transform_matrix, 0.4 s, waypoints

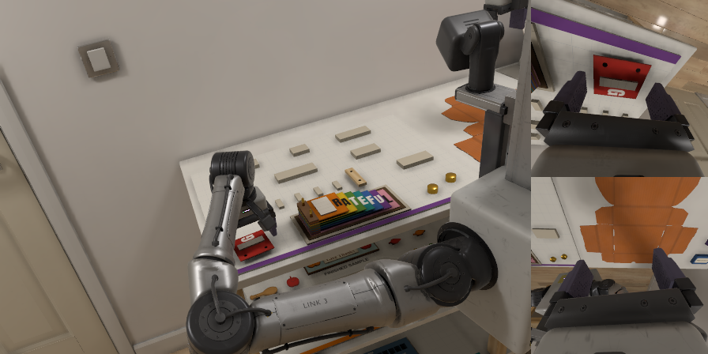R 402 -372 273, 0 0 -100, 0 -100 0, 94. L 372 428 47, 0 0 -100, 11 99 0, 94. Base. Camera -381 684 684, 78 -33 -53, -48 -86 -16
right matrix: 1.000 0.000 -0.001 0.402 0.000 -1.000 0.000 -0.372 -0.001 0.000 -1.000 0.273; gripper: 0.094
left matrix: -0.994 0.113 0.001 0.372 0.113 0.994 -0.002 0.428 -0.001 -0.002 -1.000 0.047; gripper: 0.094
base: 0.000 0.000 0.000

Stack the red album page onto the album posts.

right matrix: 1.000 0.000 0.000 0.402 0.000 -1.000 0.000 -0.372 0.000 0.000 -1.000 0.273
left matrix: -0.994 0.113 0.002 0.380 0.113 0.994 -0.002 0.427 -0.002 -0.002 -1.000 0.028; gripper: 0.074
